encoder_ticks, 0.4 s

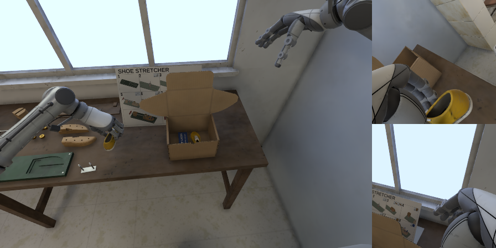R joints 40 75 -16 117 83 -68 57, 630 -319 482, 0 50 -87, 100 0 0, 104, tips 9 -10 133, 25 112 135, 6 113 135, -11 113 131. L joints 37 47 -33 93 90 -77 -75, 628 242 152, 18 -5 -98, 26 96 0, 28, tips 15 -28 134, 25 -72 135, 7 -74 135, -11 -75 131. Torso joints 859. Base. Head -7 49. Camera 134 -9 755, 65 -8 -75, -12 -99 0
2500,2902,1867,3384,2988,1273,2694,104,9,-10,133,25,112,135,6,113,135,-11,113,131,2469,2578,1668,3101,3076,1172,1197,28,15,-28,134,25,-72,135,7,-74,135,-11,-75,131,859,0,0,2048,1971,2602

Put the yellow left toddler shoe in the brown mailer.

2500,2901,1867,3384,2988,1273,2694,104,9,-10,133,25,112,135,7,113,135,-11,113,131,2503,2531,1638,3190,2990,1205,1398,14,15,-48,129,24,-63,132,6,-68,133,-11,-73,131,859,0,0,2048,1971,2602
